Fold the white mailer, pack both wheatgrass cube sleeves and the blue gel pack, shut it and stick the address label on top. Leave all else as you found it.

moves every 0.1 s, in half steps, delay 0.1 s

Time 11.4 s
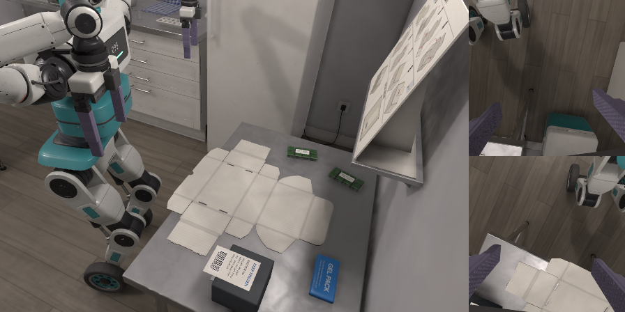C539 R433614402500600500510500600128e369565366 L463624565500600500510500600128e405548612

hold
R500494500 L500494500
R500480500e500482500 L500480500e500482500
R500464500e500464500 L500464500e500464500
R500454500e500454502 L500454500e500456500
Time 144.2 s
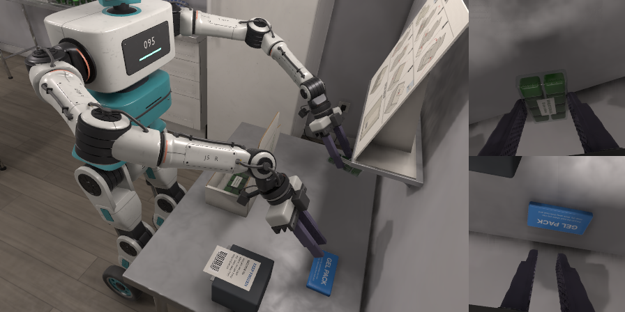C539 R559657356561575476537500593027e447584363 L603666447549575456567500574057e527593534

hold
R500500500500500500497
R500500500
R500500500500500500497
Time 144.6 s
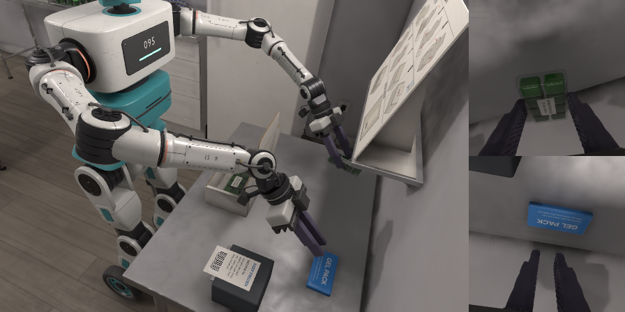C539 R559657356561575476537500593021e447584363 L603666447549575456567500574057e527593534

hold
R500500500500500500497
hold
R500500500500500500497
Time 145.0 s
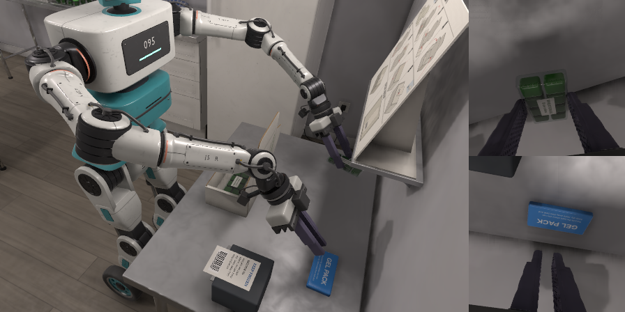C539 R559657356561575476537500593015e447584363 L603666447549575456567500574057e527593534

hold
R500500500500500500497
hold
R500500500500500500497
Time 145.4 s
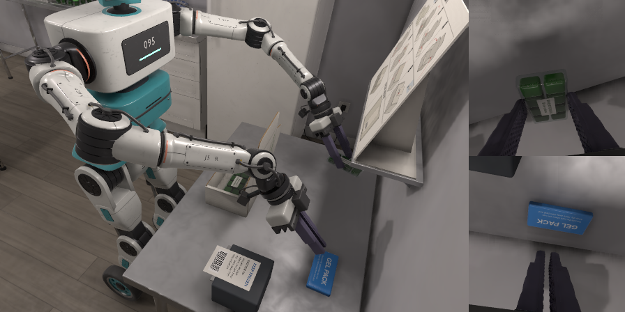C539 R559657356561575476537500593007e447584363 L603666447549575456567500574057e527593534

hold
R500500500500500500540 L498498502
R502510502500502502540 L472494522500512500500
R505520505501504504540 L441490549500528500500
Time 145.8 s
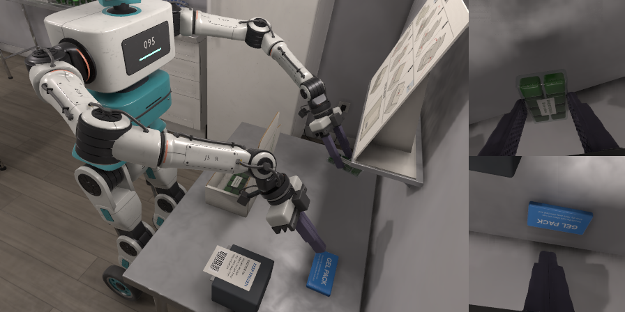C539 R560657356561575476537500593000e447585363 L602666448549575456568500574057e526592538

R508524511501504506540 L426488565500536500500
R510526508501504506540 L420486568498538500500
R508530507503504505540 L420486566498538502500e468490599
R508528507503504504540 L420488566500538502500
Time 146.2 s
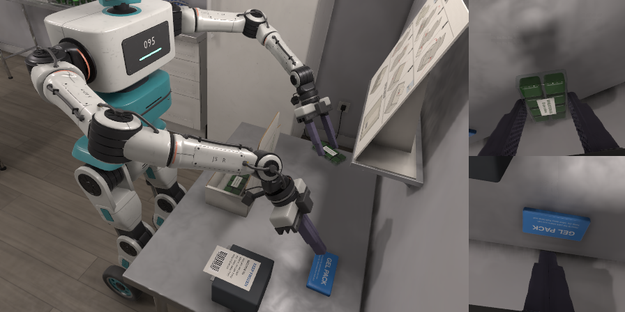C539 R561663358557578475540500592007e452588367 L586663462536575444584499554057e521590562

R508526507501504504540 L418486566500540500500
R508526507501504506540 L418486568500540500500
R507516505503504504540 L418488568500538502500
R503506504500502500540 L418488566500538502500
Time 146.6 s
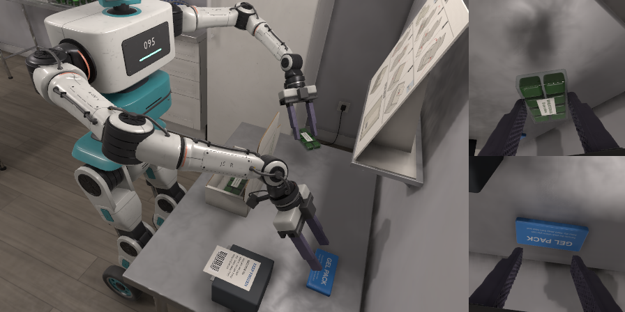C539 R563668359553581475543500590088e456592372 L569660477519575437596499528057e511591580

R500500500500500500531 L411488555500540500500
R500498500500500500500 L404486541500540500500
R500500500 L403490506500534502500e478490523
L408496468498528502500e500492500
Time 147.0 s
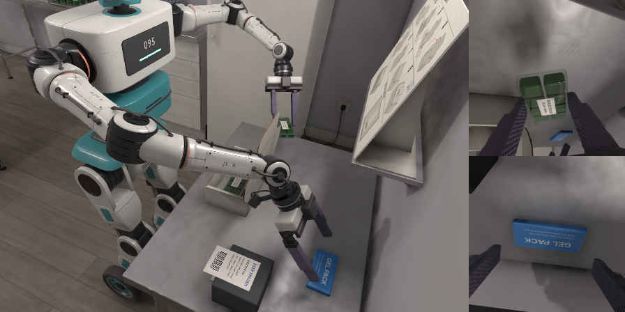C539 R563669360553581474544500590128e456592372 L552658487503575434600499503057e503590588

L414498442498524502500
L420500431500520502500
L427500425500516500500
L435500422500516500500
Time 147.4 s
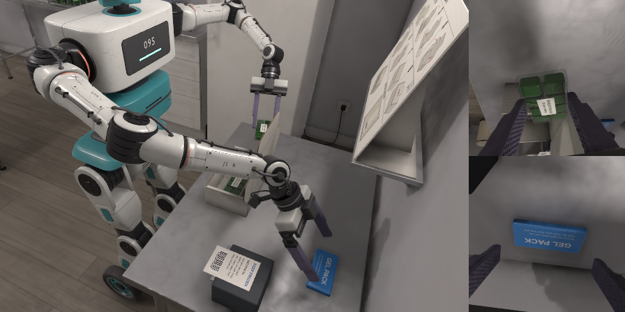C539 R563669360553581474544500590128e456592372 L531658475489575435599500483057e507590584

L445500415500516500500
L456498409500514500500e552500426
L462498406500514500500e550500418
L468498405498514500500e545504411
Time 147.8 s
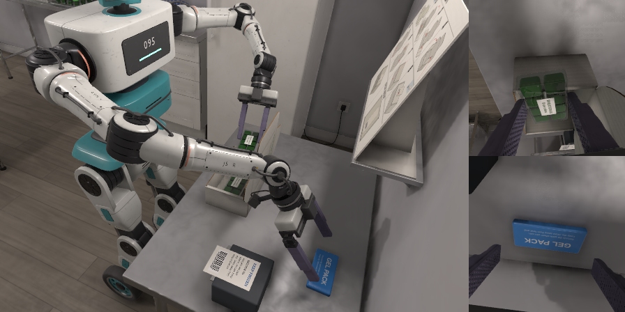C539 R563669360553581474544500590128e456592372 L520658458483576437596500473057e516591573

L468506407498514500500
L469514410500512500500
L478542433500508500500
L488572462498504500500
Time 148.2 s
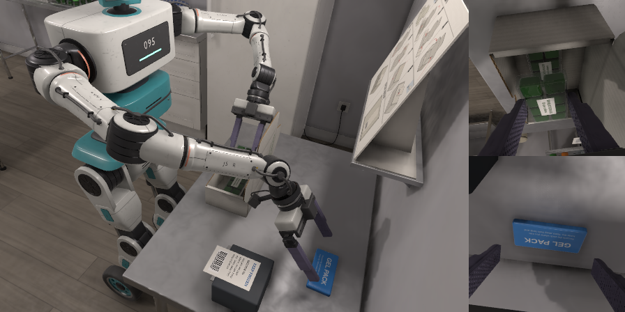C539 R563669359553581474544500590128e456592372 L512660435475576439593500462057e525595548

L495572487e499532478
L500552498e498520490
L502530502
L500522502500500500515
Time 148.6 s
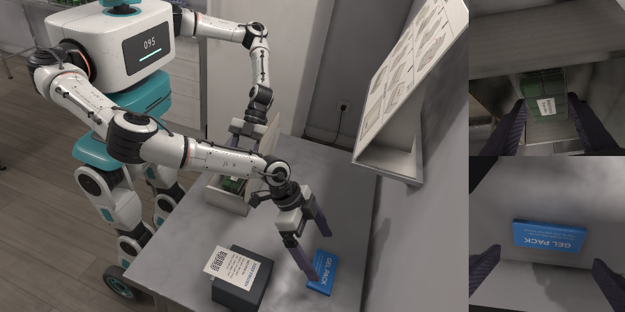C539 R563669360553581474544500590128e456592372 L511674432474575439592500461057e524601545

hold
L500502500
hold
hold
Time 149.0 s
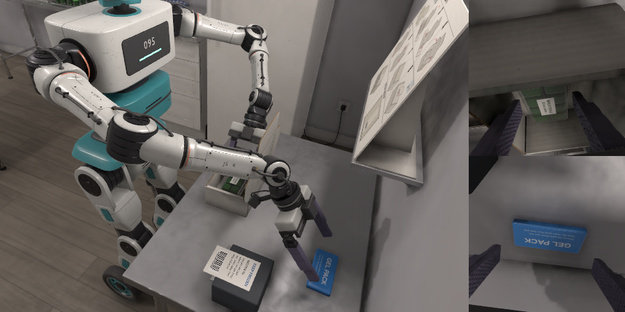C539 R563669359553581474544500590128e456592372 L511676432474575439592500461072e524602545

hold
L500460500
L500418502502500500500
L504404509504500497500
L510412518507500496496e504440511
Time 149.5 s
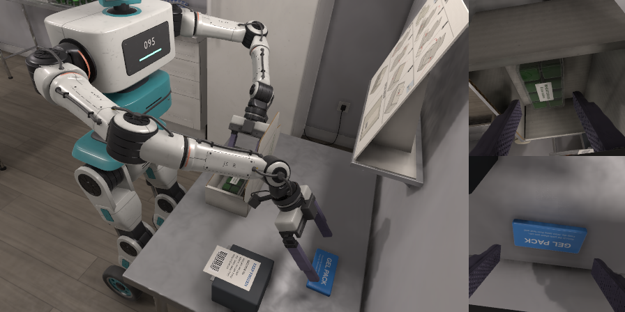C539 R563669360553581474544500590128e456592372 L511664433475576439592500461072e525595547

L522426538517502494500
L533438560527502492500
L540446573530500490500
R502504500 L541448577532500487500
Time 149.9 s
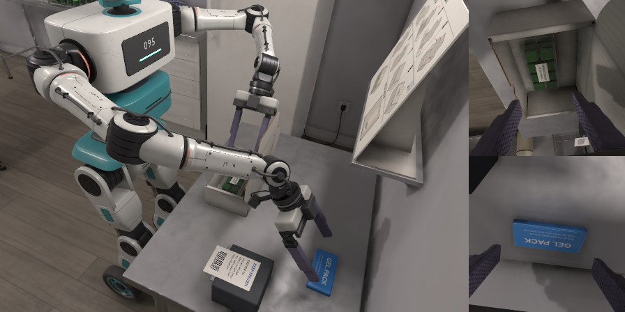C539 R563669359553581474544500590128e456592372 L517648443479585451592500461068e525581551

R509528494500496500500 L545450576536502488496
R518554490500494500500 L550450571538502488500e497444484
R518556490 L563454556544502485496e499438457
R513542495500498500500 L575458535547500482500e502440420
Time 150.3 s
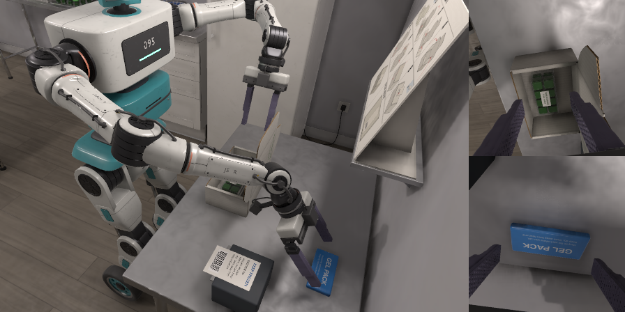C539 R566677358554581476541500591128e459599377 L528637459488596476592501461060e524569548

R507528496 L580468500547500482496e503454377
R504518497500500500496 L575482470544502485500e497472358
R504510497 L547494472527502490496
L516500490509500494500
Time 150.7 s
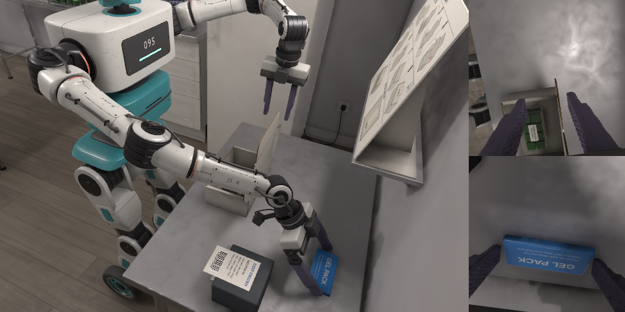C539 R567682357554581476541500591128e461602381 L543631457499600508592504461052e523562524

L504502501502500498496
R500500502500500500496 L502502500
L500502498500500500496
R498500500500500500496 L500502498
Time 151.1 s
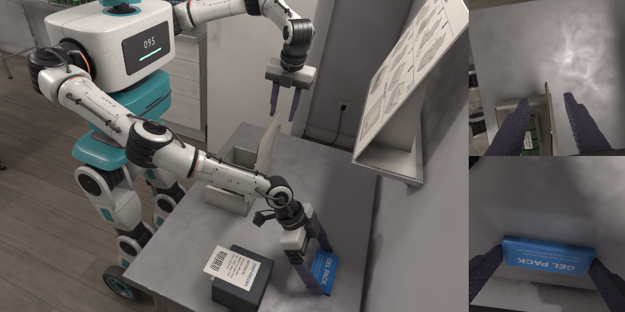C539 R567682357554581476541500591120e461602381 L544631457500600510592503461044e523562523

L500500500500500498496
R500498498500500500496
L500500500
hold
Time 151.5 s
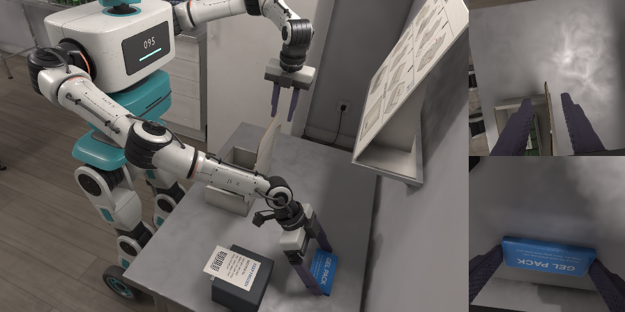C539 R567682357554581476541500591120e461602381 L544631457501600509592503461040e523562523

hold
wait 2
R502498502
hold
hold
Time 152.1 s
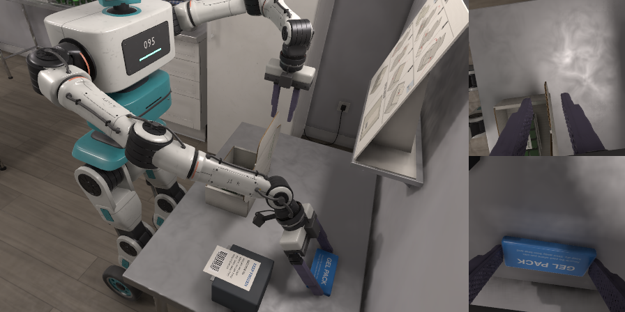C539 R568682357554581476541500591120e461602381 L544631457501600509592503461040e523562523

hold
R498488500
R492470502
R485440505e481450457
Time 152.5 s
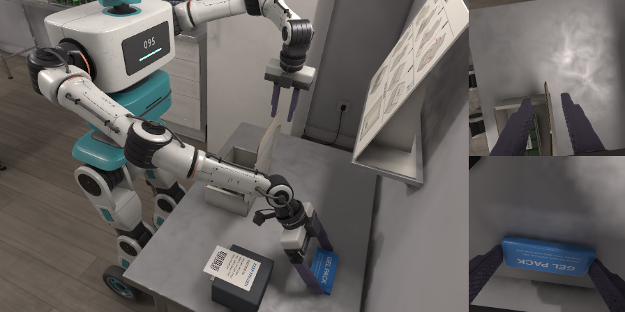C539 R567679358554581476541500591120e460600378 L544631457501600509592503461040e523562523

R475416509e473432448
R472402512e467430452
R474408512e472438463
R485444507
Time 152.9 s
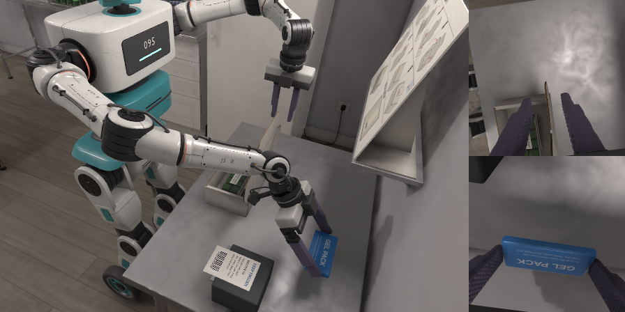C539 R562660360554581476541500591120e453585368 L544631457501600509592503461040e523562523

R495482503
hold
hold
R456498495
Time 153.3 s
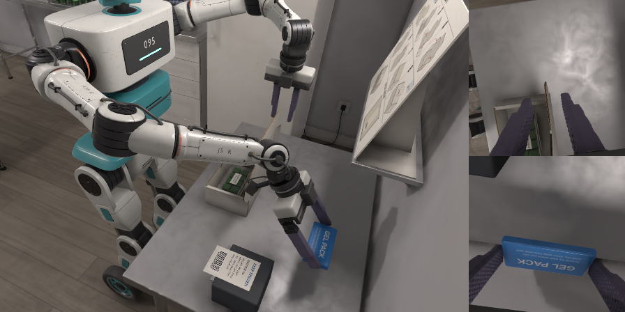C539 R561658360554581476541500591120e452584368 L544631457501600510592503461040e523562523

R410498490
R393500486
R393500488e411484445
R394502490e413484455
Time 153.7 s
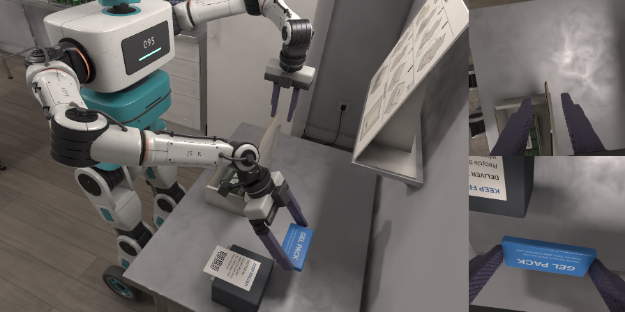C539 R540657358554581476541500591120e434580355 L544631457501600509592503461040e523562523

R394500490e410490462
R393500498e409496468
R394500512e413500475
R403500535e425504483
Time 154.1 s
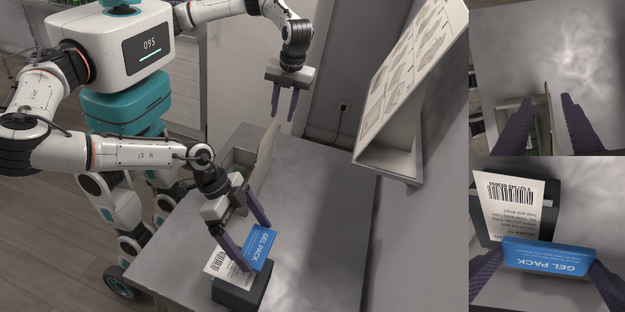C539 R517657358554581476541500591120e414579347 L544631457501600509592503461040e523562523

R411502555e443506490
R421502570e462504494
R426500577
R436502583
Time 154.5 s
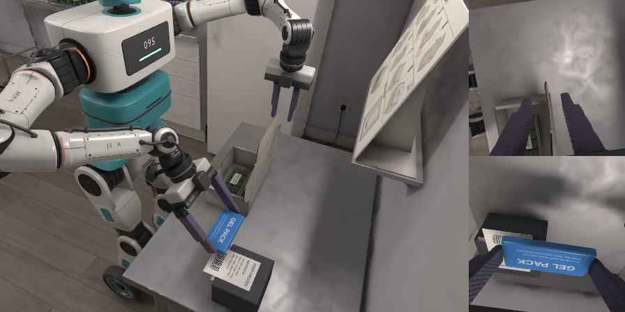C539 R499657373554581476541500591120e405581346 L544631457501600509592503461040e523562523

R449502590
R479502596500498502500
R509502600e607498523
R531502600500498500500e624498537
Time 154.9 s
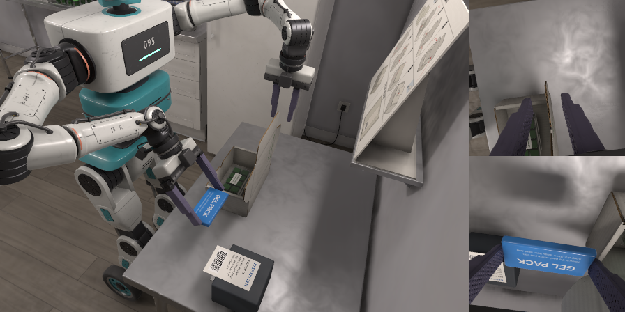C539 R494658393554581476540500592120e419582349 L544631457501600510592503461040e523562523

R545500597e625502551
R548500594502498500500e613506560
R548500594e602508568
R546504594e593514574
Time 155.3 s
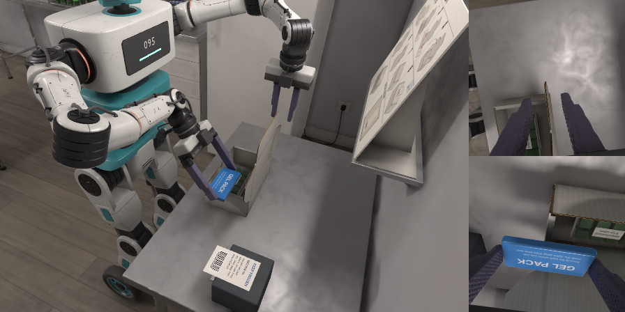C539 R503658412554581477540500592120e439582358 L544631457501600510592503461040e523562523

R546508593e583518576
R538530576e563526566 Le500500500
R528552553e542536553
R514554528
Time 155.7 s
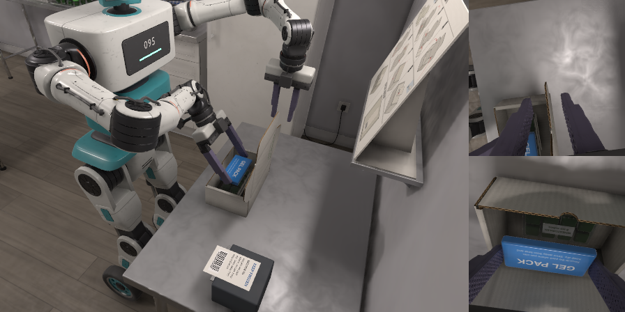C539 R513664431554581477540500592120e460589376 L544631457501600510592503461040e523562523

R504542507
R498528500500498500500
R498520498500498500510
R500510500500500500500
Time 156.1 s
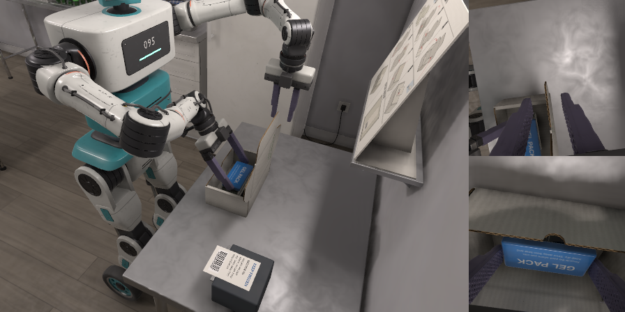C539 R513672432554581477539500592120e460593378 L544631457501600509592503461040e523562523

hold
hold
hold
hold
R500454500
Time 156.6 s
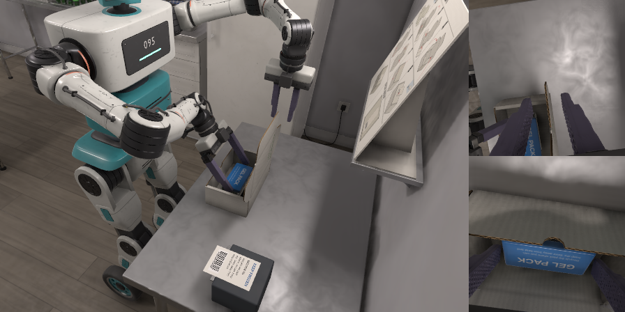C539 R513672432554581477539500592128e461594378 L544631457501600509592503461040e523562523

R499412496500496502460e492442483
R493408477496480509460e471424459 Le500502500
R484422452492464520460
R478434433489450527460
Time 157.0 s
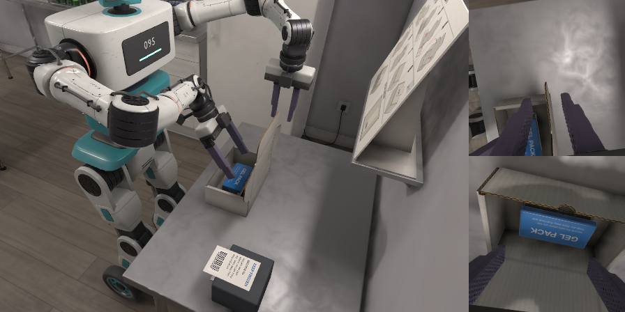C539 R511653427551584482525505597094e454579369 L544631457501600509592503461040e523563523

R474442426490440531460
R473446422490436531460
R475448421488434531460
R480452423487432533467
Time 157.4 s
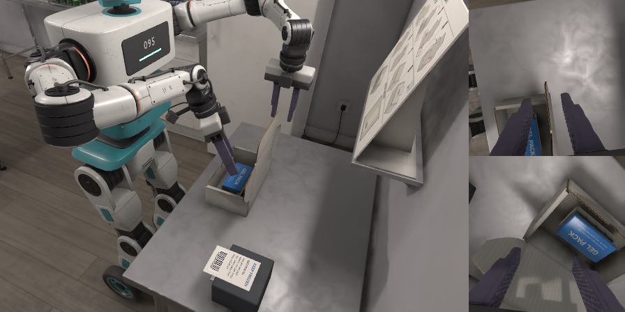C539 R506641410535593496476513596052e433570356 L544631457501600509592503461040e523563523

R489456427485432536500
R510462439485430536500
R531472453485426536500
R552482467485426536500e588486559
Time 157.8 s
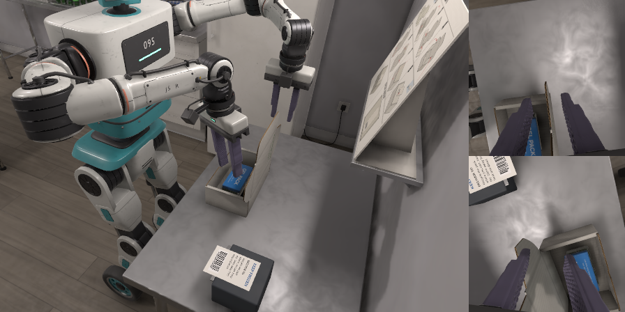C539 R507632396510600499428508569041e436567358 L544631457501600510592502461040e523563523

R566488476485430534500e603488581
R548494486490452522500
R519500494
hold
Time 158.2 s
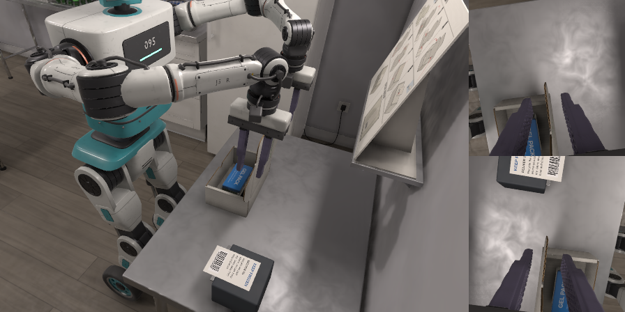C539 R517631393493600494408496539041e451566370 L544631457501600509592503461040e523563523

R500500498498500498500
hold
R502504502498500500490 L500504500500500500489
R500524498 L500522502500502500500
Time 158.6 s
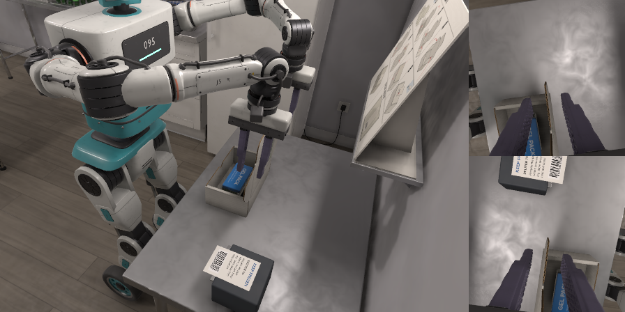C539 R517631393493600493408497539041e451566370 L544631457501600509592503461040e523563523

R499548496500498498476 L501548506500504500475
R499562494 L502562508
R497564495500500500478 L501562506500502500484e507524503
R497542496 L500542502e502512502
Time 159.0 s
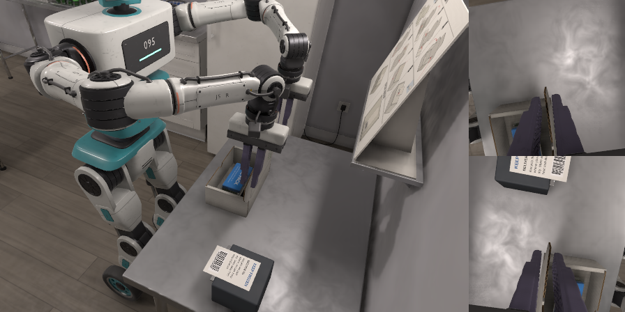C539 R516642392494600493408497538003e451571368 L545642458502600509591502459003e525568525

R498522498 L498524502500498500500
R496520499500510500500 L496522503500488500500
R492516502500522498500 L491520506500474498500
R483516508499542494500e485496487 L481520506497454495500
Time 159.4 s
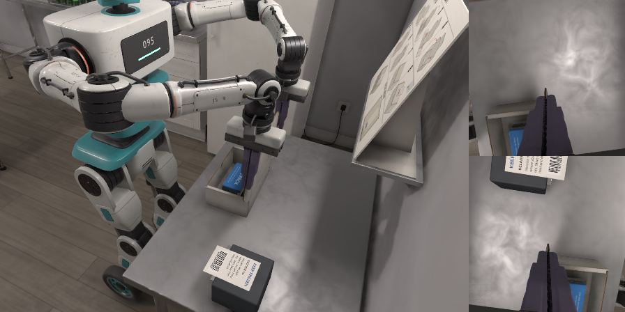C539 R515642392496600492411500545002e450571367 L543642459503600509595500468002e524567526

R478518513498562490500e476488483 L473520506494436491500
R476520521499580488500 L467522501492420491500
R475520528501592487500 L462524496489408494500e499492513
R479522535505598487500 L459524490487402495500e498488509
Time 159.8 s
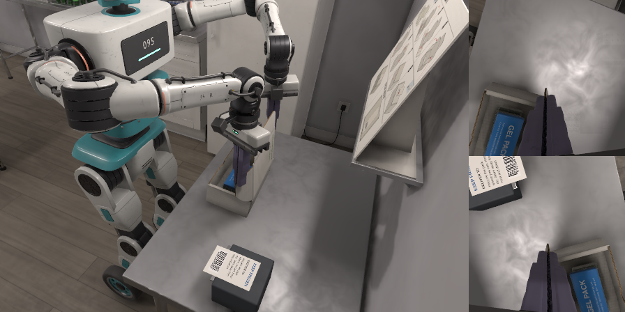C539 R510643397503600492450509586002e445569363 L536643459508600504596492525002e524564530

R480522541509600484500 L458524484484400493500e497488505
R485522544510598481500 L459526480480404492500e498492500
R492524540512592477500 L464528477476408491500e498494498
R495526534511572473500 L473528479473428489500e498494498
